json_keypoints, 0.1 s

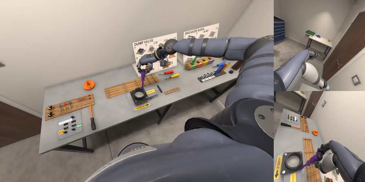R 525 -244 1125, 3 9 -100, 61 79 9, 19, tips 14 30 123, 25 66 126, 6 63 125, -11 43 56, -22 42 51. L 395 404 1464, 74 40 -54, 48 -88 0, 96, tips 15 12 123, 21 -106 124, 4 -106 125, -13 -107 122, -28 -104 102. Base. Head -22 57. Camera 111 -27 1617, 50 -21 -84, -38 -92 0
{"right": {"points": [521.2, -254.7, 1244.9, 512.7, -259.6, 1123.7, 536.7, -228.5, 1127.2], "thumb": [13.9, 29.8, 123.5], "index": [24.7, 65.8, 125.5], "middle": [6.0, 62.7, 124.7], "ring": [-10.5, 42.8, 56.4], "little": [-22.2, 41.6, 51.1]}, "left": {"points": [306.4, 355.3, 1528.5, 423.0, 352.8, 1463.9, 367.4, 454.6, 1463.9], "thumb": [15.1, 12.0, 123.1], "index": [21.1, -105.7, 124.2], "middle": [4.0, -106.2, 125.3], "ring": [-12.5, -106.9, 121.5], "little": [-28.1, -104.4, 102.2]}, "base": [0.0, 0.0, 0.000], "head": [-0.390, 1.000]}

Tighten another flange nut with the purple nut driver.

{"right": {"points": [518.1, -254.1, 1237.1, 513.3, -252.1, 1116.6, 532.1, -236.9, 1118.5], "thumb": [17.9, 53.5, 114.8], "index": [21.3, 48.1, 119.7], "middle": [6.0, 54.5, 121.6], "ring": [-10.2, 42.6, 56.7], "little": [-21.8, 41.6, 51.0]}, "left": {"points": [309.5, 355.4, 1527.9, 425.9, 352.9, 1463.1, 370.3, 454.7, 1463.2]}, "base": [0.1, 0.0, 0.000], "head": [-0.388, 0.998]}
